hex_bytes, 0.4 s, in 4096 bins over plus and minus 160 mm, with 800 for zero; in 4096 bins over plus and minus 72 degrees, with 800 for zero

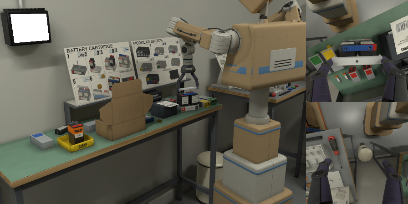R 703 425 2074, 0 100 0, -85 0 -52, 126, tips 0 -74 146, 0 74 147. L 205 460 1853, 0 100 0, -93 0 -38, 117, tips 0 67 146, 0 -66 147. Base. Camera 602, -1 28 96, 100 2 0

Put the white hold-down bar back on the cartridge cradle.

80080080080080080000080080080080080080080281480A80080080030D800800800800800800800800800
